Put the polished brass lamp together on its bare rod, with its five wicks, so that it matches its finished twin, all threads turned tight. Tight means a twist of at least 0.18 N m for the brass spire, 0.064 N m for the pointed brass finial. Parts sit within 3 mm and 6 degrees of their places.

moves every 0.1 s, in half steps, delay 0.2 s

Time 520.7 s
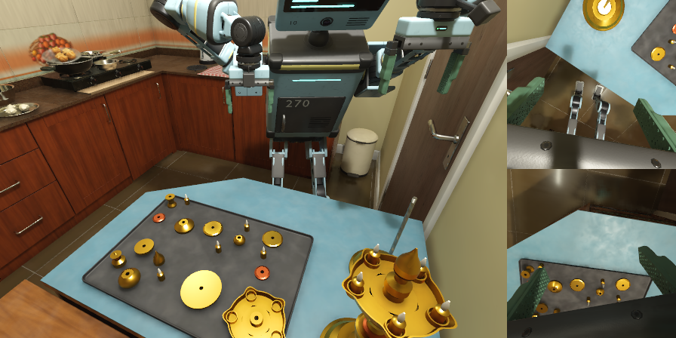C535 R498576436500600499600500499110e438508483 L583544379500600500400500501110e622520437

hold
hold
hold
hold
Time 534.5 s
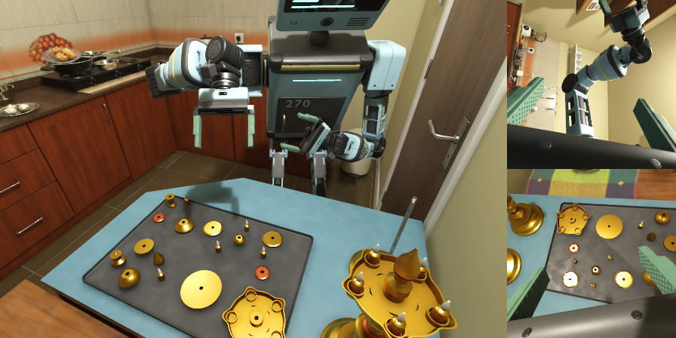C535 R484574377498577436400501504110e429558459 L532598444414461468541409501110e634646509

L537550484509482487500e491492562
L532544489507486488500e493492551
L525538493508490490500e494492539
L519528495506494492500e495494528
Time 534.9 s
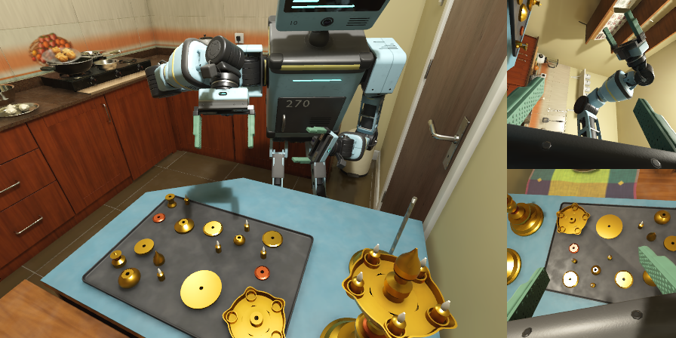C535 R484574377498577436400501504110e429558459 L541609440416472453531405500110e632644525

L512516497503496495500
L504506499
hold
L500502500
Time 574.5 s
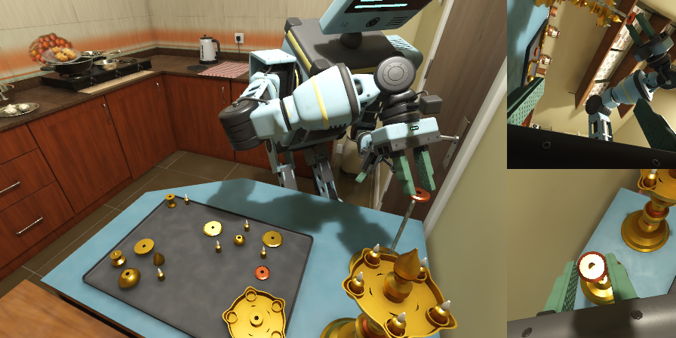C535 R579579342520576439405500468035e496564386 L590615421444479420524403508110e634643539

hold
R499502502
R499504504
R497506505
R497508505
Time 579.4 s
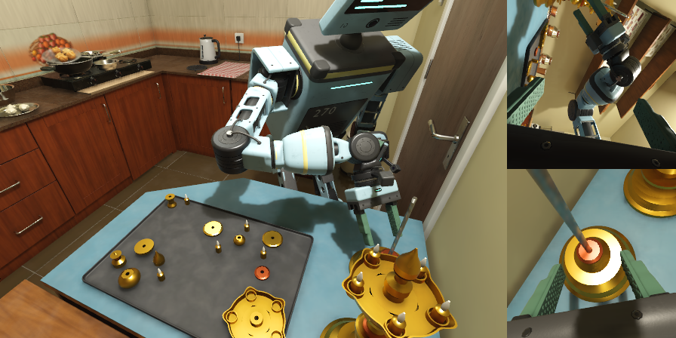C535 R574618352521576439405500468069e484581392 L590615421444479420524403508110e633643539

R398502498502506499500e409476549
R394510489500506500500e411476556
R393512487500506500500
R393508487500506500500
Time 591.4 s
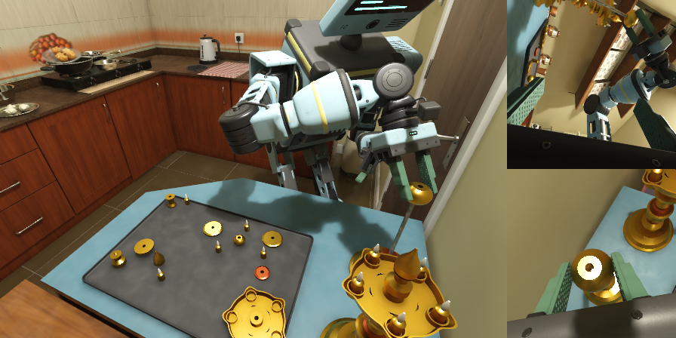C535 R579583342521577439405501468048e495566386 L590615421444479420524403508110e633644539

R498568501
R498574501
R500574500
R500576500e494530508
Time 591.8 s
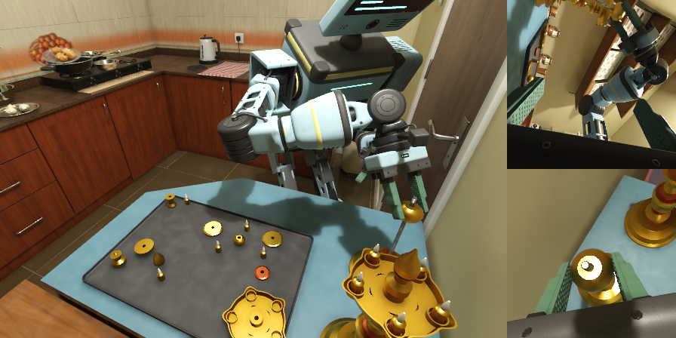C535 R579595342521577439405501468048e494572387 L590615421444479420524403508110e633644539

R500576500e494526508
R498572501
R498570501
R500552500
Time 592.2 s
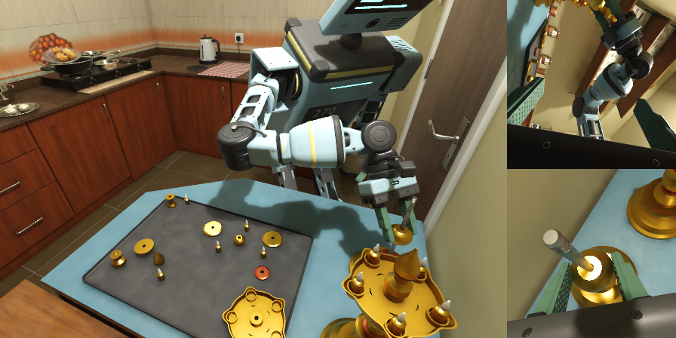C535 R579612342521577439405500468048e492578389 L590615421444479420524403508110e633643539

R500534500
R500514500
hold
hold
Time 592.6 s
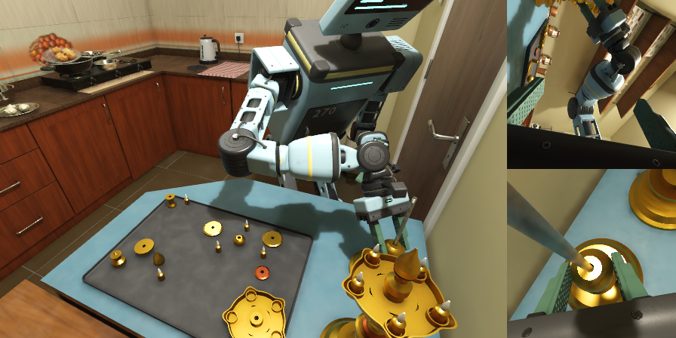C535 R579623342521577439405501468048e491584390 L590615421444479420524403508110e633643539

R500500500501500502530
hold
hold
hold
hold
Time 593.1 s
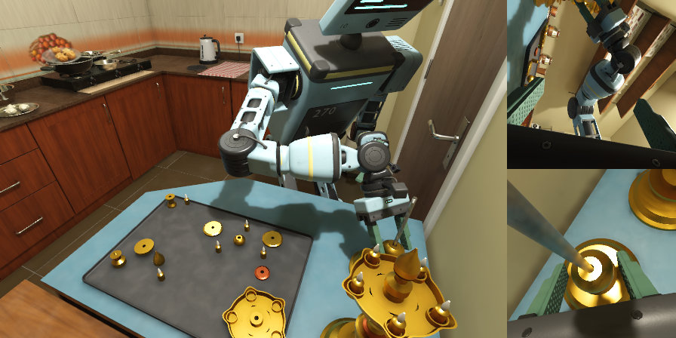C535 R579622342520577439405500468067e492584390 L590615421444479420524403508110e633643539

hold
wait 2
R498494507
R492484519
R486468535500502500500
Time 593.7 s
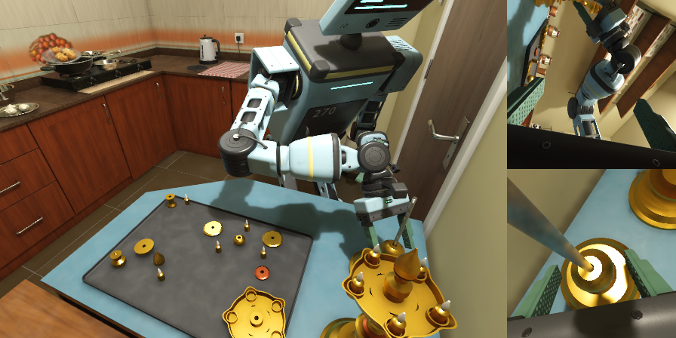C535 R579623342520577439405500468078e492584390 L590615421444479420524403508110e633643539

R481456553500504500500
R464456559500510500500
R440468555500516500500e458480513
R418484544500524500500
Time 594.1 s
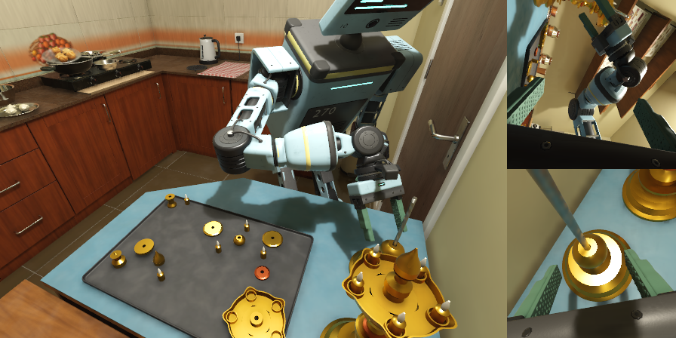C535 R576615351519577439405500470078e489582391 L590615421444479420524403508110e633643539

R407502531500530500500
R403516523501536502500
R400518520501538502500
R400518520500536500500
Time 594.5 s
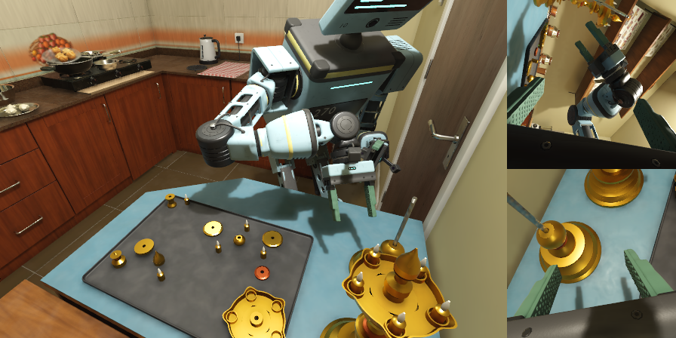C535 R558613359508576436401500488078e478580395 L590615421444479420524403508110e634643539

R400518520502536499500
R400518522502538501500
R402516521501538502500e450482538
R402518521501536502500
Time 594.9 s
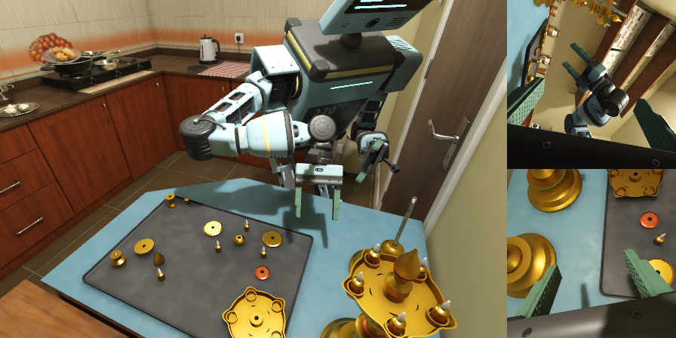C535 R536617363491577437401501516078e466579403 L590615421444479420524403508110e634643539

R405516523500536500500
R403518523500536500500
R403516523500536500500
R403516523501536502500
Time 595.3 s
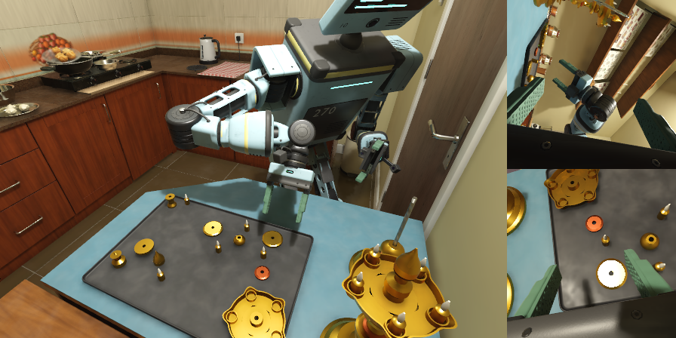C535 R515620368474577441409501542078e455576412 L590615421444479420524403508110e634643539

R405516525501536502500
R403518525500536500500
R403518525500534500500
R403518525502532499500
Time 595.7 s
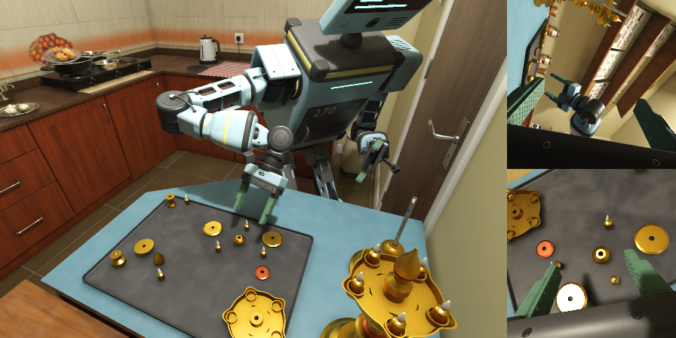C535 R494624373459576450423500564078e445570423 L590615421444479420524403508110e634643539

R407516524502530499500
R423514520500524500500
R441512513500516500500
R465506507500508500500
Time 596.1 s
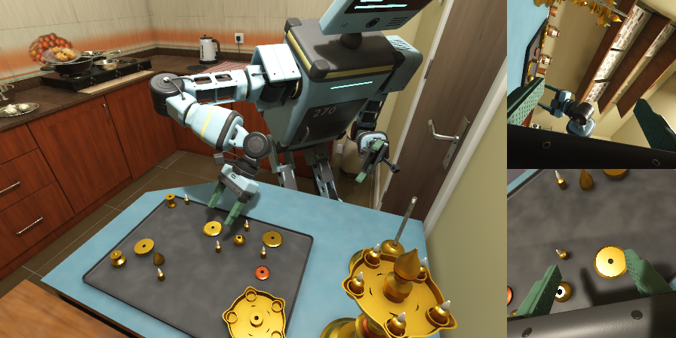C535 R472628379448577463442500581078e438560437 L590615421444479420524403508110e634643539

R485502504
hold
hold
hold
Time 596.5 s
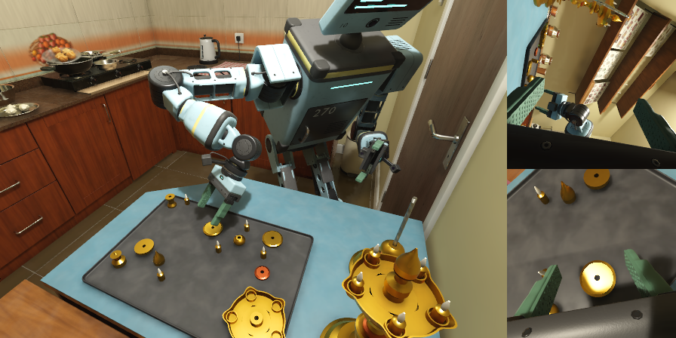C535 R467629380447577464445500583078e437557440 L590615421444479420524403508110e634643539

R504516501
R506534500
R506552500
R504560501
R502552499
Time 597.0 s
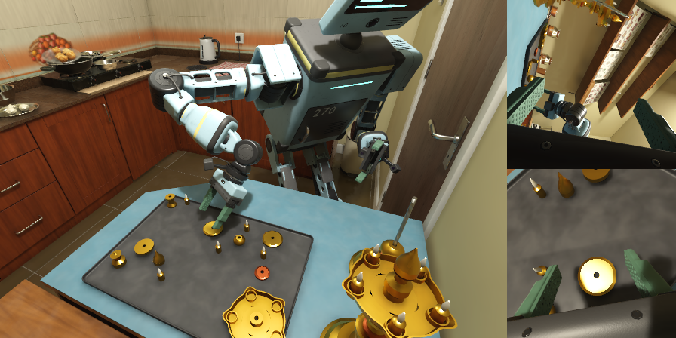C535 R468634380447577464445500583078e438559438 L590615421444479420524403508110e634643539

R500534500
R500516500
hold
R500502500500500500500
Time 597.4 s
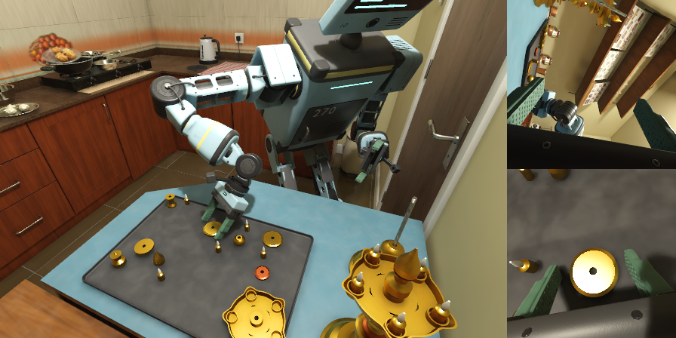C535 R468644380447577464445500583078e439563434 L590615421444479420524403508110e634643539

hold
R500502500500500500460
R502500501500500500460
R502498499499500498460
R502498499499500498460
R500498500500500500490
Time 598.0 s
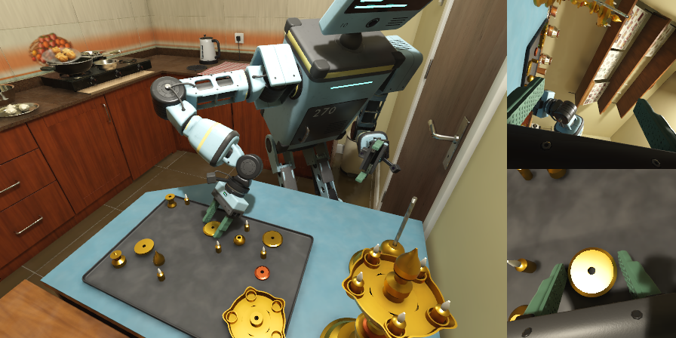C535 R469644380446577465445500583056e439564434 L590615421444479420524403508110e634643539

R500498500500500500490
R500496500500500500490
R500480500
R500460500
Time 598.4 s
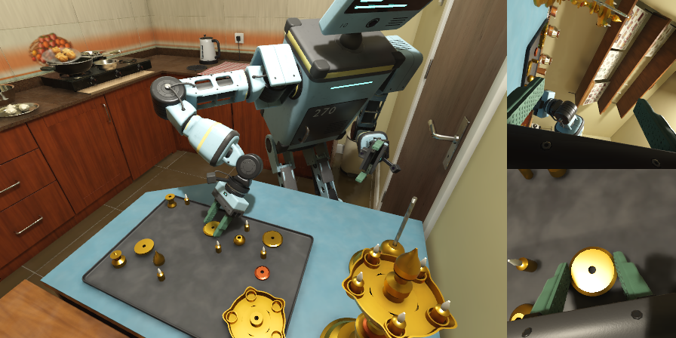C535 R469643380447577465445500583053e439563434 L590615421444479420524403508110e634643539

R500436500e490480523
R506416498498496501500e488478532
R523410492498490501500
R543416484501484502500
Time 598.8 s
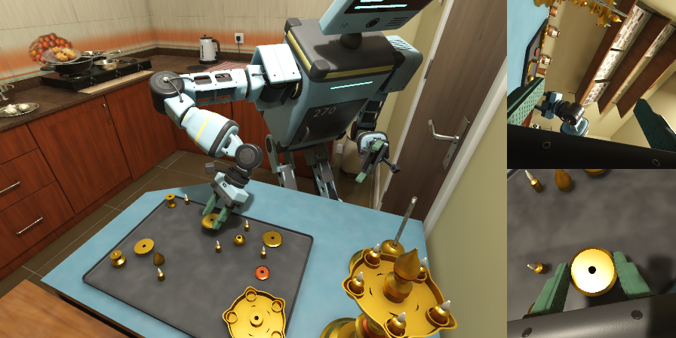C535 R469631380447577464444501583053e437559439 L590615421444479420524403508110e634643539

R567432472501476502500
R584448466500470500500
R594454463500468500500
R596454463500466500500
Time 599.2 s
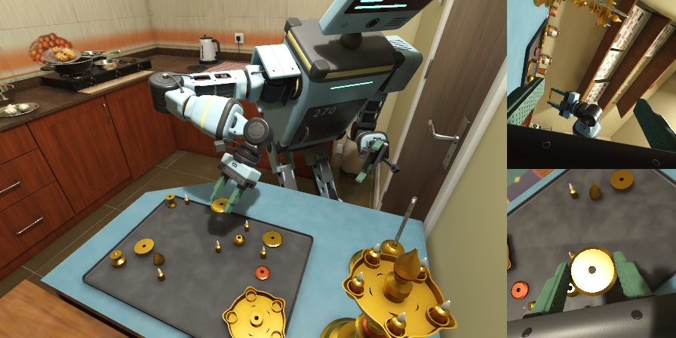C535 R480617376452577457433500574053e438560437 L590615421444479420524403508110e634643539

R596456465500466500500
R596456465498466501500
R596454463498466501500
R596454465500464500500e552512437
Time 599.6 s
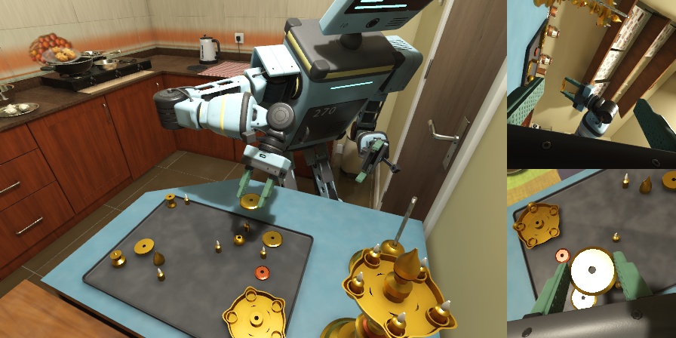C535 R503606367466577446415500553053e448569419 L590615421444479420524403508110e634643539

R597456466499466498500e555506440
R596456465499466498500e556504444
R596456465500466500500e560502445
R597454466498464501500e561498449
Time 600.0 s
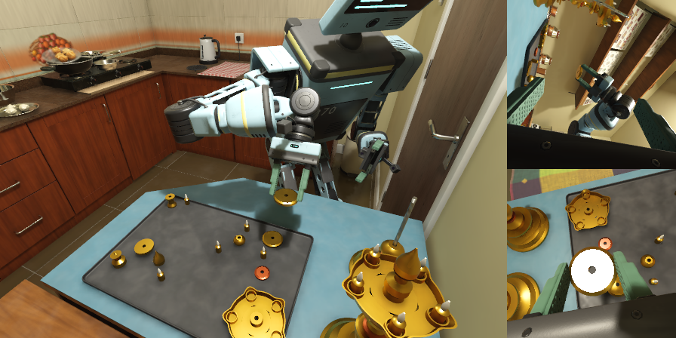C535 R524596360481577439404500529053e460571406 L590615421444479420524403508110e634643539

R597454468498464501500e562494453
R597454468499466498500e562490459
R597454466499466498500
R597456466499466498500
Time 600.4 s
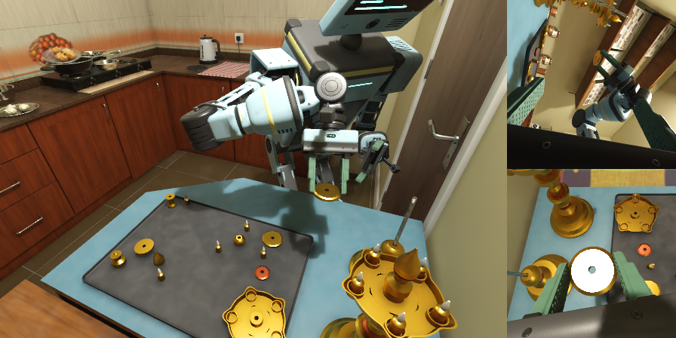C535 R545587353497577436400500504053e474570395 L590615421444479420524403508110e634643539

R595460469499468498500
R592466472498470499500
R580484475498476501500
R568500476500482500500
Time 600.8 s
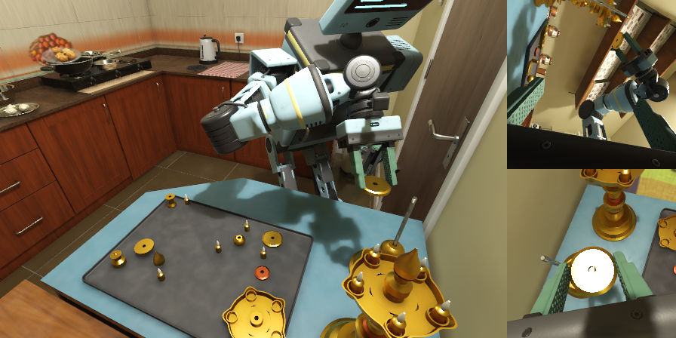C535 R563579347511577437402500482053e485568390 L590615421444479420524403508110e634643539

R555508481499486498500
R542508487499490498500
R523506492
hold
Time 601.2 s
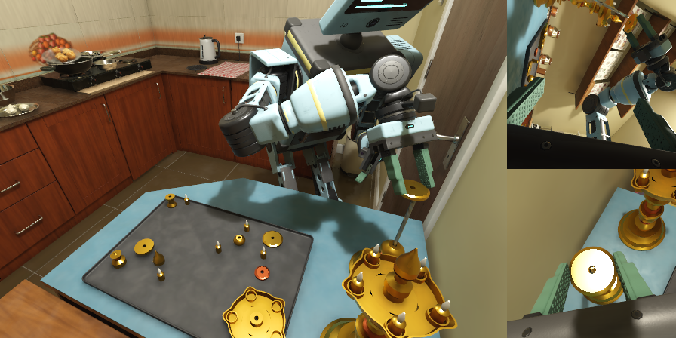C535 R578579342520577439405500470053e496567387 L590615421444479420524403508110e634643539

hold
hold
hold
hold
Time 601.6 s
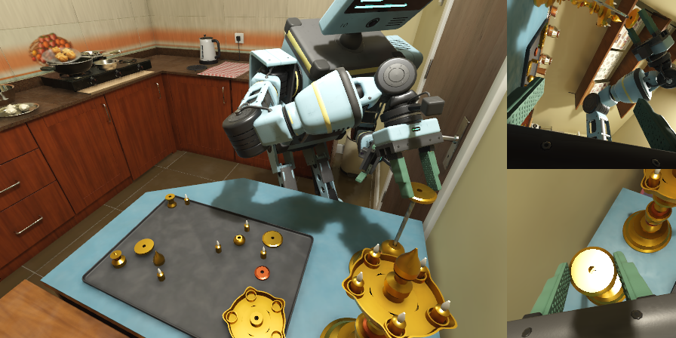C535 R579579342520577439405500469053e498568386 L590615421444479420524403508110e634643539

R499504502
R499508502
R499510502
R499510502
R500510500
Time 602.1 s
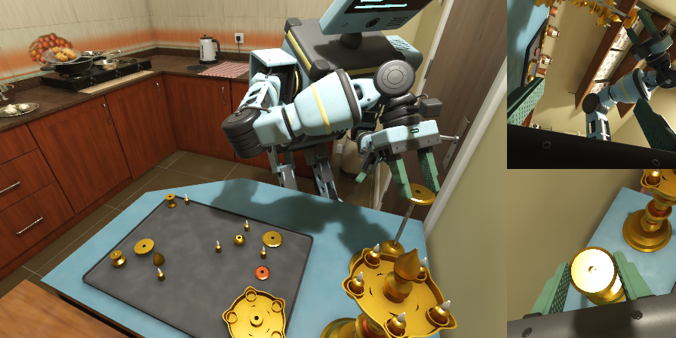C535 R579581342520577439405500469053e497568386 L590615421444479420524403508110e634643539

R500508500
hold
hold
hold
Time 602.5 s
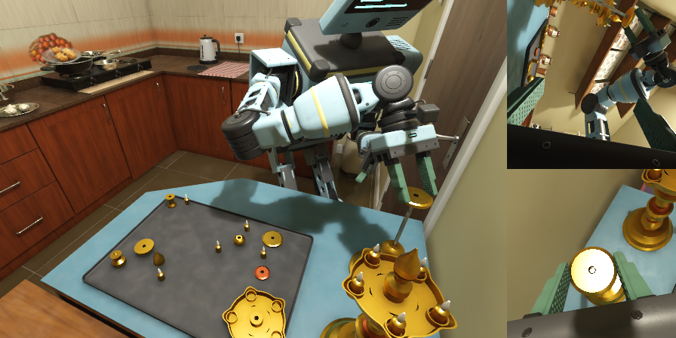C535 R579583342520577439405500469053e497569386 L590615421444479420524403508110e634643539

R500518500
R500540500
R500560500e487524505
R500570500e483526506
R498576501
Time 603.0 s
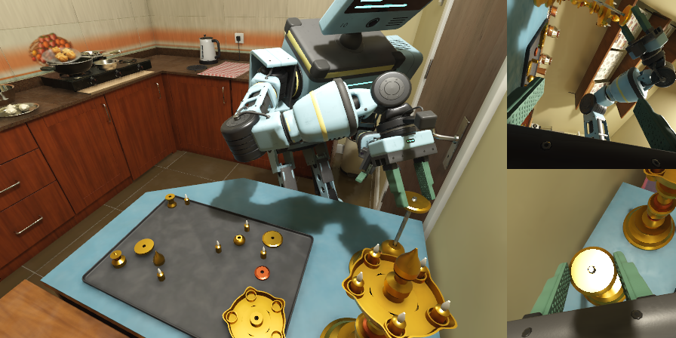C535 R579587342520577439405500469053e496572387 L590615421444479420524403508110e634643539

R500576500
R500574500
R500570500
R498552501
